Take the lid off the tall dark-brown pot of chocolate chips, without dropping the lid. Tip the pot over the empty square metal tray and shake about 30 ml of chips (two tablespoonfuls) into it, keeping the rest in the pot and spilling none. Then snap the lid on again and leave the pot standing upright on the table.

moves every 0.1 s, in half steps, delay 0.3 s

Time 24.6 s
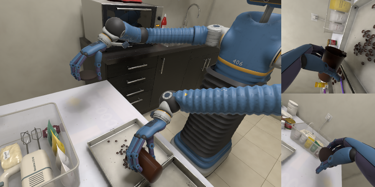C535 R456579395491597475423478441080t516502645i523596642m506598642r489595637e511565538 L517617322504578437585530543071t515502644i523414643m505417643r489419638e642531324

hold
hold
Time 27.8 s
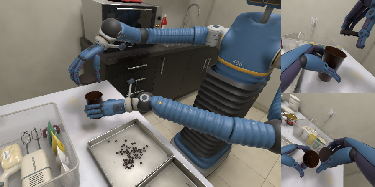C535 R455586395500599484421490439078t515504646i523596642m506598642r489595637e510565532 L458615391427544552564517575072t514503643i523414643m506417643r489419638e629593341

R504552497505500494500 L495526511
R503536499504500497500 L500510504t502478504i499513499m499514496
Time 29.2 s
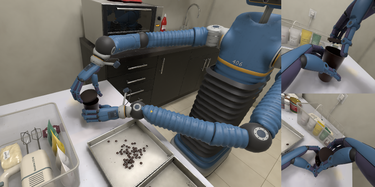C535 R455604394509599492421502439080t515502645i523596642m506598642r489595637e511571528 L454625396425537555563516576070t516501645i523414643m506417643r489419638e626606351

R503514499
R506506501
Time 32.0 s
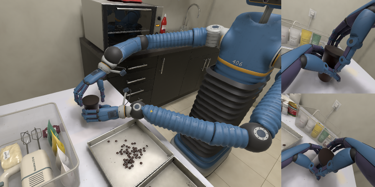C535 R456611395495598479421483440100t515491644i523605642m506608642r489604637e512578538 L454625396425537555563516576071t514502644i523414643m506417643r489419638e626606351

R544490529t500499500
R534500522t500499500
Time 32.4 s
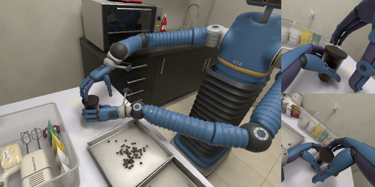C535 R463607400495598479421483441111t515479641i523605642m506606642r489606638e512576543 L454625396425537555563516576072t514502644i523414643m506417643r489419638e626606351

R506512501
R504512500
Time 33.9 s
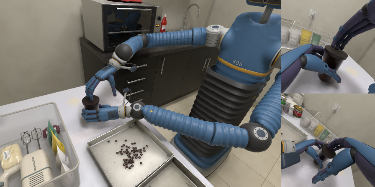C535 R467608402494597478422482441111t515478641i523605642m506603644r489606638e513578548 L454625396425537555563516576075t514504644i523413643m506416643r489418638e626606351

R529430519 Lt500508499i500491500m500492500r500492500
R531440523 L504496497t501513498i500488499m500486499r500486500
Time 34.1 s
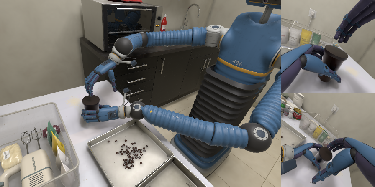C535 R467600403495598479422483440110t515478641i523605642m506603644r489606638e513575548 L453625396425537555563515576075t514504645i523413643m506415643r489417638e626606351

R528454521 L512494490t501516496i500488499m500485499r500482500
R522468514 L522488482t501514496i500489500m500487500r500484499
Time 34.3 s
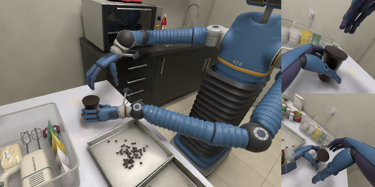C535 R470592404495598479421483440111t515478641i523605642m506604642r489606638e512571548 L454625396425537555563516576080t514507643i523411643m506413643r489415638e626606351

R513480505 L541482467i500490500m500489500r500487499e530496468
L556476456i500493500e542490452
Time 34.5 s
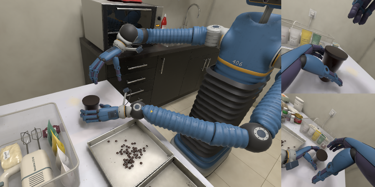C535 R473586407495598479421483440111t515478641i523605642m506605642r489606638e512568551 L454625395425537555563516576103t515518642i523400642m506400642r489401638e627606350

L565466448e552482441
L567456447e553472439
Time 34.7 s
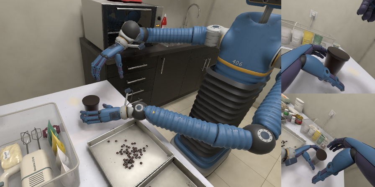C535 R475584408495598479421483440111t515478641i523605642m506605642r489606638e512567552 L457624393425537555563516576115t515524640i523394643m506394643r489394637e629606349

L558444451t500501500e547462443
L549440460e535458453
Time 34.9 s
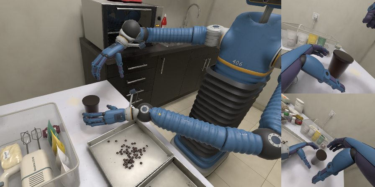C535 R475584408495598479421484440111t515478641i523605642m506605642r489606638e512567552 L465620387425537555563516576116t515526639i523389642m506390642r489389637e637604339

L536452473e526466466
R502496501 L523462480e515474479
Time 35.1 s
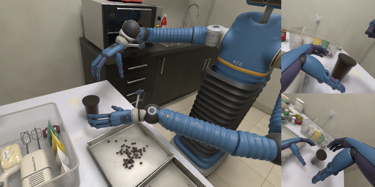C535 R475584408495598479421484440111t515478641i523605642m506605642r489606638e512567552 L470617382425537554563516576116t515527639i523389642m506390642r489388637e640602336

L513480491e505486491
Le498496499
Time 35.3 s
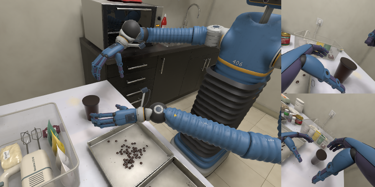C535 R475584408495598479421484440111t515478641i523605642m506605642r489606638e512567552 L475611379425537555563515576116t515527638i523389642m506390642r489388637e645598330

hold
hold
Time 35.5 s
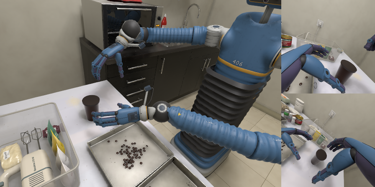C535 R475584408495598479421484440111t515478641i523605642m506605642r489606638e512567552 L477608377425537555563515576116t515527639i523389642m506390642r489388637e648594327

L503496499
L503496499
R503496499
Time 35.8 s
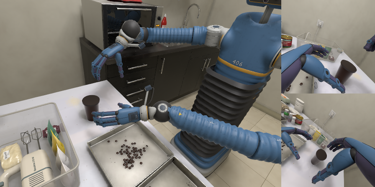C535 R475584408495598479421484440111t515478641i523605642m506605642r489606638e512567552 L477608377425537555563515576116t515527639i523389642m506390642r489388637e648594327

L500494500
hold
L502496501
hold
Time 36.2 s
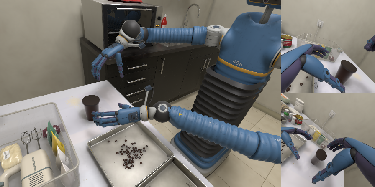C535 R475584408495598479421484440111t515478641i523605642m506605642r489606638e512567552 L477608377425537555563515576116t515527639i523389642m506390642r489388637e648594327

hold
hold
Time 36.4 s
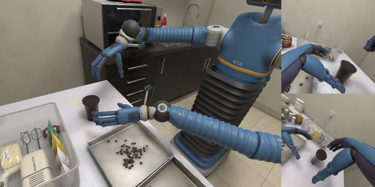C535 R475584408495598479421484440111t515478641i523605642m506605642r489606638e512567552 L476607377425537555563515576116t515527639i523389642m506390642r489388637e648594327

hold
hold
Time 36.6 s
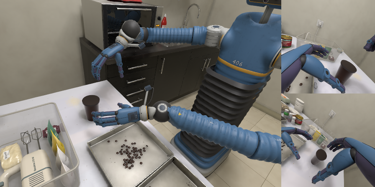C535 R475584408495598479421484440111t515478641i523605642m506605642r489606638e512567552 L476608377425537555563515576116t515527639i523389642m506390642r489388637e648594327

hold
hold
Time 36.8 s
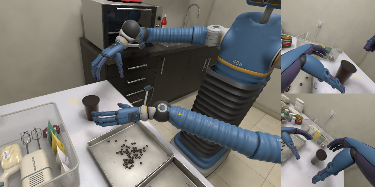C535 R475584408495598479421484440111t515478641i523605642m506605642r489606638e512567552 L476608377425537555563515576116t515527639i523389642m506390642r489388637e648594327

hold
hold
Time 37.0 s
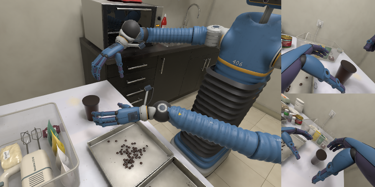C535 R475584408495598479421484440111t515478641i523605642m506605642r489606638e512567552 L476608377425537555563515576116t515527639i523389642m506390642r489388637e648594327

done
